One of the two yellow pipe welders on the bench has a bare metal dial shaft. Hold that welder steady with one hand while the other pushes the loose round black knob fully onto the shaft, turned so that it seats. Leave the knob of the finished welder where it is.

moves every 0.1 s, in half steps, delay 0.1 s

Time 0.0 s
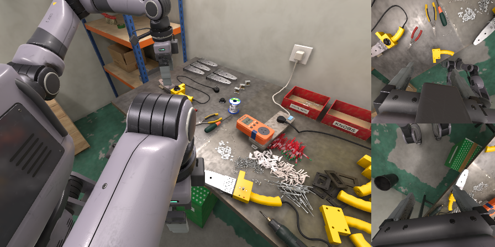C545 R491588283500600500502500600094e469542215 L478580392501600500498500400094e409520414

hold
L501500503
L505498510499498496500
L515494524501492492500
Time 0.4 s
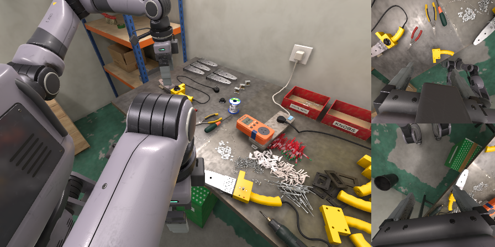C545 R491588283500600500502500600094e469542215 L478580392501600500499500400094e409520414

L523488542501488485500
L529486562501484479500
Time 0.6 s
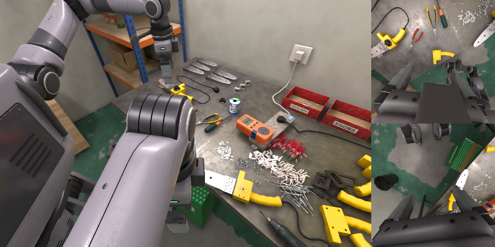C545 R491588283500600500502500600094e469542215 L480579394504600500501500400094e408521414

L531484577501478475500
L534486593499474472500e475554521
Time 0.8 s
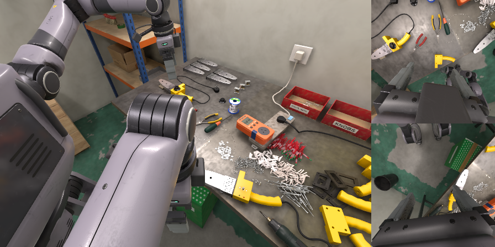C545 R492588283500600500502500600094e469542215 L483577400511599501506500400094e406524416

L534490606499470472500e480564520
L532498618499466472500
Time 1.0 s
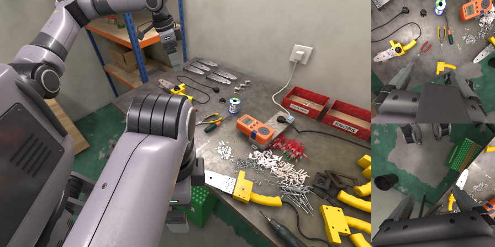C545 R491588283500600500502500600094e469542215 L486576409521598502516499401094e404529418

L528510623499464472500
L526524620499464474500e498590512
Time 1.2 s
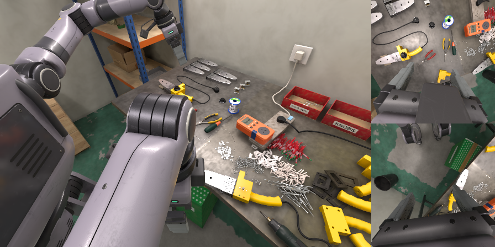C545 R491588283500600500502500600094e469542215 L490575422530595504527495404094e402536420

Re499500502 L527540614497464478500e515596505
L531554603498466482500e529592498
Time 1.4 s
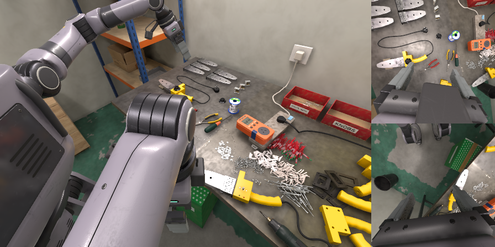C545 R491588283500600500502500600094e469542215 L492577434539592507539491408094e402545421

L538564584498468487500e542584490
L545574563497472490500e556578482
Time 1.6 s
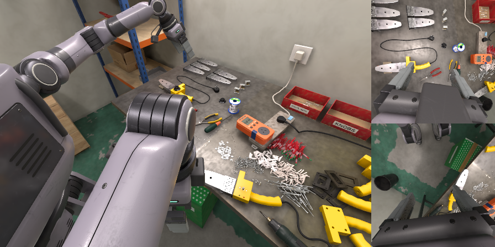C545 R491588283500600500502500600094e469542215 L495583446544589511549487414094e405555421

L556576539498478495500e569570474
L566574518501482498500e578560467
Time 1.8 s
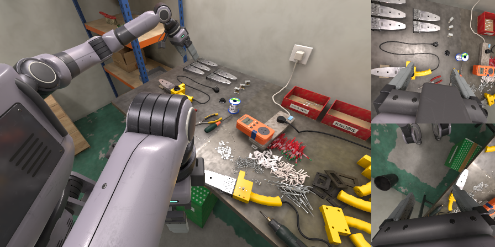C545 R491588283500600500502500600094e469542215 L500590453546588514557483420094e411563419

L573564497504486501500
L579550482505492504500
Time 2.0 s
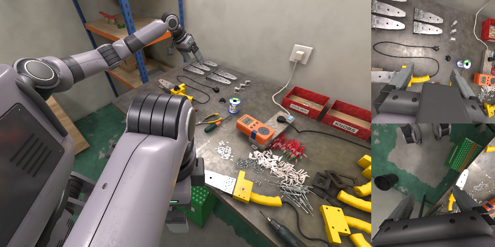C545 R491589283500600500502500600094e469542215 L506598455545588516562482424094e419570416

L581536470509496505500
L580520461511498506500
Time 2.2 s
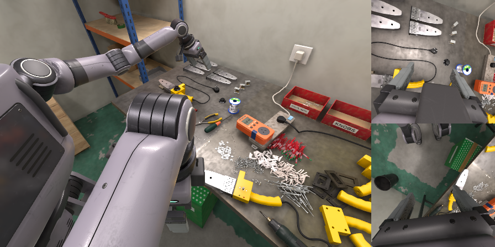C545 R491588283500600500502500600094e469542215 L514604453543588519565484426094e428572412

L575506457511502504500
L569494457511504504500e566490452
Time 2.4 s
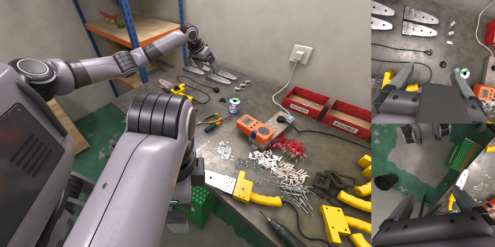C545 R492588283500600500502500600094e469542215 L523607449541589522566488426094e436573407

L559488460513504505500e558490453
L550484463512504502500
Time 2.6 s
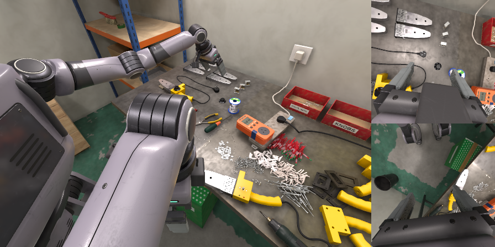C545 R491588283500600500502500600094e469542215 L530606444540588525565492424094e444571402

L538482471510502502500
L528484481508502501500
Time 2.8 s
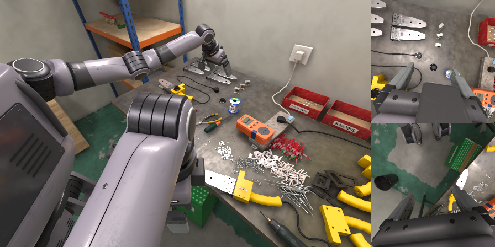C545 R492589283500600500502500600094e469542215 L536604440539588528564496423094e449570398

L517490487
L506496494502500501500
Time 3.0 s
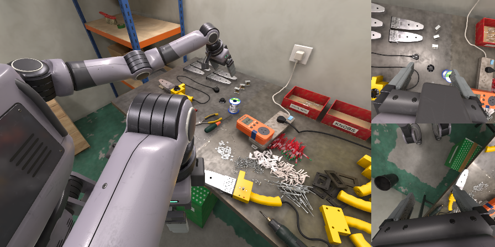C545 R491588283500600500502500600094e469542215 L539603438539587531563499423094e451568395

hold
L500500500
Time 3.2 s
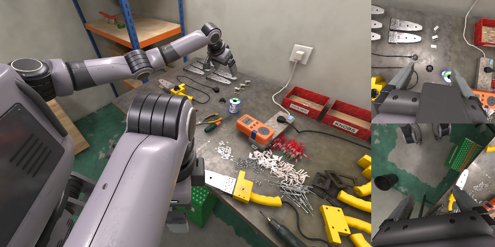C545 R491588283500600500502500600094e469542215 L540602437539587531563500423094e452568394

hold
hold
R504502501501506504500
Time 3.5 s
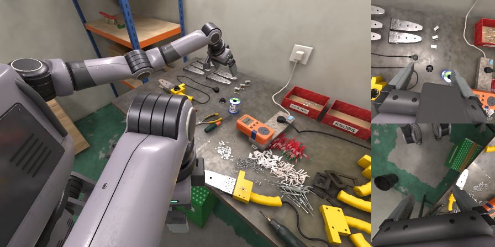C545 R491588283500600500502500600094e469542215 L540602437539587532563500423094e452568394

R508502503501514509497
R511504506502522513500
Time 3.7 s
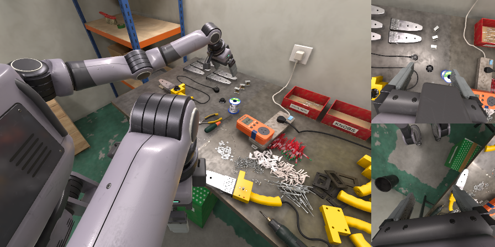C545 R492589283498600500505500600094e469542216 L540602437539587532563500423094e452568394

R514506509502528518495
R516508510504530518500
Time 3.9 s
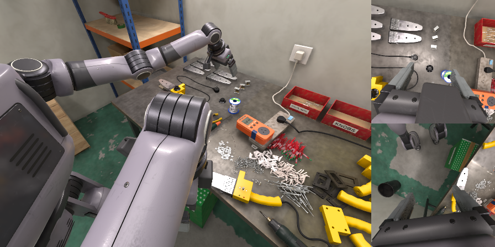C545 R493589284493600501514500599094e470543217 L540602437539587532563500423094e452568394

R517508511504532518495
R517506511506532519500
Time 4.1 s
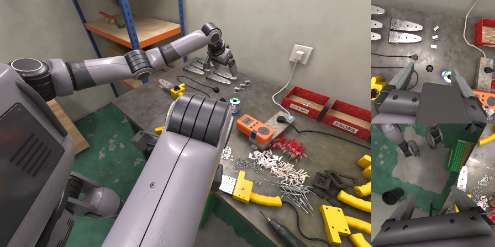C545 R495590285486599503525500597087e470544219 L540602437539587532563500423094e452568394

R517506511506532519500
R517506512508532518500
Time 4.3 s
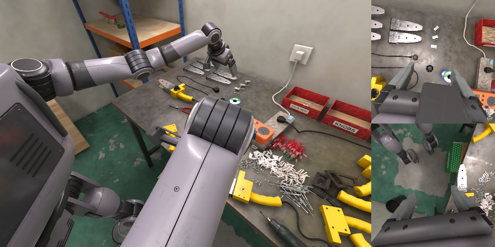C545 R497591286480598508536500593087e470545221 L540602437539587532563500423094e452568394

R519506513509532516496
R519504513511532517500
